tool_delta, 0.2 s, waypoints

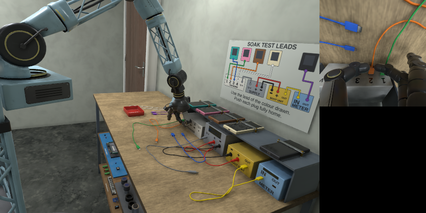R 160 451 1063, 21 96 19, -46 -7 88, 10, tips 0 -19 159, 30 101 174, 0 13 161, -30 95 176. Base. Camera 489, 2 32 95, 100 -7 0

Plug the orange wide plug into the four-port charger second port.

R504499502492497502509t500496500i500504498m500506500r500509496 B500500500
